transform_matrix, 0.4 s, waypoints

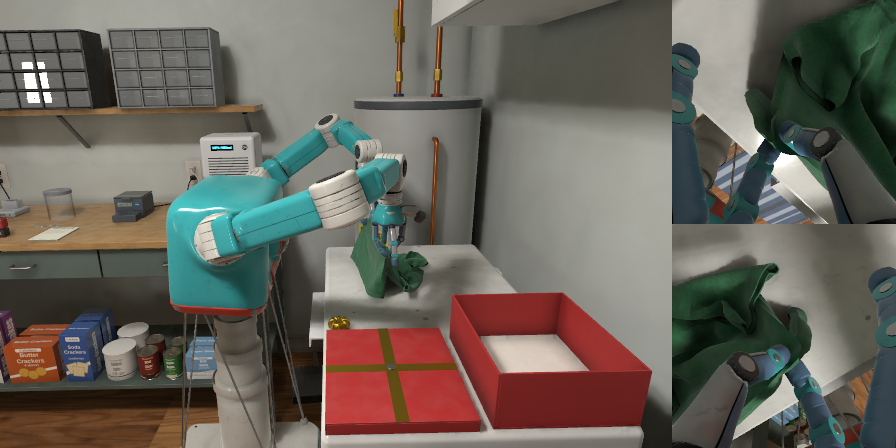R 441 -151 131, 0 0 -100, -100 -6 0, 0, tips 0 -4 124, 75 0 122, 0 9 124, -76 0 122. L 409 116 135, 0 -1 -100, 99 15 0, 0, tips 0 4 124, 75 0 122, 0 -9 124, -75 0 122. Base. Camera 306 -1214 529, 0 96 -29, 100 -1 -2
right matrix: 0.064 -0.998 0.004 0.441 -0.998 -0.064 0.003 -0.151 -0.003 -0.005 -1.000 0.131; gripper: 0.000; thumb: 0.000 -0.004 0.124; index: 0.075 0.000 0.122; middle: 0.000 0.009 0.124; ring: -0.076 0.000 0.122
left matrix: -0.153 0.988 0.002 0.409 0.988 0.153 -0.007 0.116 -0.007 0.001 -1.000 0.135; gripper: 0.000; thumb: 0.000 0.004 0.124; index: 0.075 0.000 0.122; middle: 0.000 -0.009 0.124; ring: -0.075 0.000 0.122
base: 0.000 0.000 0.000

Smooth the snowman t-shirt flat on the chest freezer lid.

right matrix: 0.018 -1.000 -0.002 0.421 -1.000 -0.018 0.005 -0.153 -0.005 0.002 -1.000 0.172; thumb: 0.000 0.033 0.086; middle: 0.000 -0.036 0.068
left matrix: -0.038 0.999 0.003 0.411 0.999 0.038 -0.009 0.123 -0.009 0.003 -1.000 0.174; thumb: 0.000 -0.033 0.086; index: 0.076 0.000 0.122; middle: 0.000 0.036 0.067; ring: -0.075 0.000 0.121
